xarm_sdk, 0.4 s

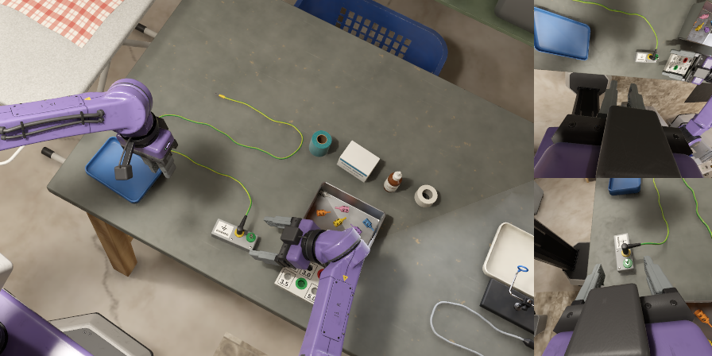R 529 -256 880, -15 76 -63, 98 20 0, 72. L 483 -29 1049, 4 -26 -96, 12 -96 26, 22. Camera 107 -397 2257, 36 14 -92, 55 -83 9
right.set_servo_cartesian([528.9, -256.1, 880.1, 179.9, -51.0, 101.5])
right.set_gripper_position(651)
left.set_servo_cartesian([483.5, -29.3, 1048.8, 164.7, -0.5, 7.4])
left.set_gripper_position(197)

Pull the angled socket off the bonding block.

right.set_servo_cartesian([526.1, -245.4, 866.8, 179.9, -51.0, 101.5])
left.set_servo_cartesian([484.9, -38.0, 1044.4, 163.7, -0.6, 7.7])
